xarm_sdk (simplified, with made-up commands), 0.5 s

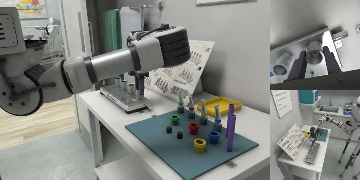R 706 157 64, 0 0 -100, -30 -95 0, 34. Base. Camera 155 -544 370, 57 76 -32, 79 -61 -5
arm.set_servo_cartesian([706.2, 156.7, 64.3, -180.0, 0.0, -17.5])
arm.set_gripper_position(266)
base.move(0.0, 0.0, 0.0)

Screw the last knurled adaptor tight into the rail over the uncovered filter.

arm.set_servo_cartesian([706.2, 156.7, 70.2, -180.0, 0.0, -18.0])
arm.set_gripper_position(353)
base.move(-0.1, -0.1, 0.0)
